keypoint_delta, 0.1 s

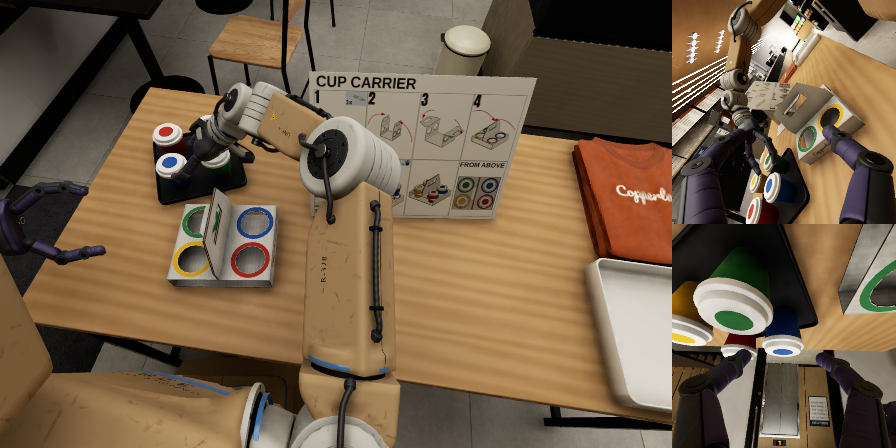R -299 576 477, -71 69 12, -16 0 -99, 75, tips 0 -46 146, 0 45 146. L -393 507 283, 97 13 19, 1 80 -60, 89, tips 0 53 146, 0 -52 146. Base. Camera 678, 3 87 49, 100 -3 0

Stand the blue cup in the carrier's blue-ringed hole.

R480521505498500493500499506t500504500i500495500 L500500500499504498499497503t500500500i500500500 B500500500
